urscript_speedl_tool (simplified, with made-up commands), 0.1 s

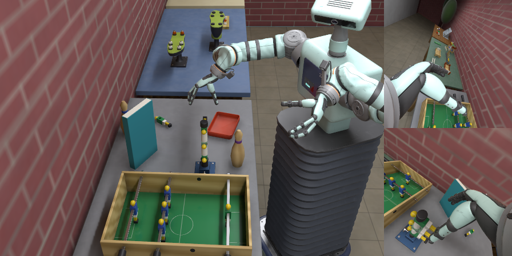R 17 863 1300, -3 96 -27, -100 -2 3, 81, tips 13 -10 103, 18 89 104, 3 90 105. L 241 652 894, -96 27 2, -6 -29 96, 81, tips 13 10 103, 18 -89 104, 3 -89 105. Base. Camera 1185, -2 60 80, 100 3 0

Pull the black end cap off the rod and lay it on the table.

right: speedl(in_tool([-0.013, -0.008, 0.018, 0.07, -0.07, 0.09]), a=5)
right: rq_move(0)
right: set_thumb([0.000, 0.000, 0.000])
right: set_index([0.000, 0.000, 0.000])
right: set_middle([0.000, 0.000, 0.000])
left: speedl(in_tool([0.000, 0.000, 0.000, 0.00, 0.00, 0.00]), a=5)
left: rq_move(0)
left: set_thumb([0.000, 0.000, 0.000])
left: set_index([0.000, 0.000, 0.000])
left: set_middle([0.000, 0.000, 0.000])
set_base([0.000, 0.000, 0.00])
